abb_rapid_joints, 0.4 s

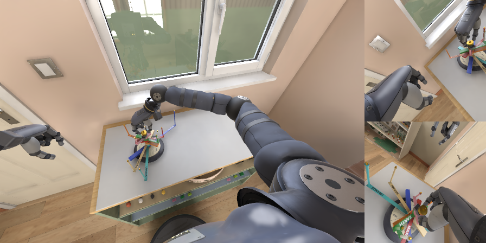R joints 72 32 -75 91 88 -62 -23, 545 -30 161, 0 -1 -100, 23 97 -1, 17, tips 14 24 124, 15 70 125, 7 43 71, -10 40 63, -21 40 56. L joints 52 60 -34 122 67 -84 28, 501 252 270, 2 -1 -100, -94 33 -2, 20, tips 15 -22 125, 15 -72 126, 6 -43 74, -10 -40 66, -21 -39 60. Torso joints 712. Base. Head -26 46. Camera 123 -35 625, 63 -30 -72, -43 -90 0
T_ROB_R: MoveAbsJ [72.3,31.5,-74.5,91.2,88.0,-61.7,-22.5], vmax, fine, tool0;
T_ROB_R: g_MoveTo 17.1;
T_ROB_R: Set_thumb [14.4,24.4,124.2];
T_ROB_R: Set_index [15.2,69.8,125.2];
T_ROB_R: Set_middle [6.5,43.1,71.4];
T_ROB_R: Set_ring [-9.7,40.3,62.7];
T_ROB_R: Set_little [-21.3,39.6,56.3];
T_ROB_L: MoveAbsJ [52.4,60.5,-34.1,121.9,66.5,-84.1,28.3], vmax, fine, tool0;
T_ROB_L: g_MoveTo 20.1;
T_ROB_L: Set_thumb [14.7,-22.4,124.7];
T_ROB_L: Set_index [15.2,-71.8,126.1];
T_ROB_L: Set_middle [5.9,-43.2,73.6];
T_ROB_L: Set_ring [-9.7,-40.3,65.7];
T_ROB_L: Set_little [-21.1,-39.0,59.5];
Set_torso [712.0];
Set_base [0.0,0.0,0.0];
Set_head [-25.7,45.9];

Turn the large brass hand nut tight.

T_ROB_R: MoveAbsJ [73.4,21.7,-71.4,71.7,105.3,-82.0,-68.1], vmax, fine, tool0;
T_ROB_R: g_MoveTo 10.2;
T_ROB_R: Set_thumb [15.4,29.4,124.2];
T_ROB_R: Set_index [15.7,65.3,124.5];
T_ROB_R: Set_middle [6.5,43.2,74.6];
T_ROB_R: Set_ring [-9.8,39.8,66.0];
T_ROB_R: Set_little [-21.4,38.8,59.6];
T_ROB_L: MoveAbsJ [52.5,60.4,-34.2,122.0,66.5,-84.2,28.5], vmax, fine, tool0;
T_ROB_L: g_MoveTo 20.2;
T_ROB_L: Set_thumb [14.8,-21.7,124.7];
T_ROB_L: Set_index [15.0,-72.0,126.0];
T_ROB_L: Set_middle [5.8,-43.4,73.9];
T_ROB_L: Set_ring [-9.7,-40.3,65.4];
T_ROB_L: Set_little [-20.8,-38.9,59.5];
Set_head [-25.9,45.9];
